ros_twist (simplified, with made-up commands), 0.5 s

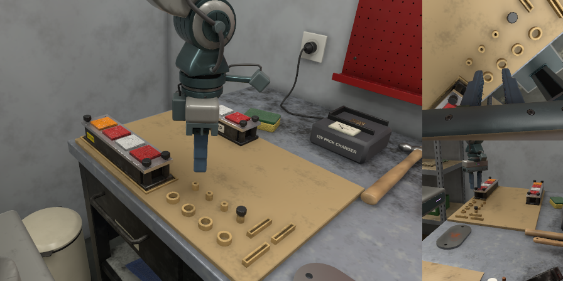R 429 49 114, 0 -1 -100, -63 -78 0, 26. Base. Camera 110 -321 415, 60 65 -48, 75 -66 5

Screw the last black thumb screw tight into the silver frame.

twist: {linear: {x: 0.044, y: -0.109, z: -0.022}, angular: {x: 0.00, y: 0.03, z: 1.82}}
gripper: {position: 0.026}
cmd_vel: {linear: {x: 0.000, y: 0.000}, angular: {z: 0.000}}
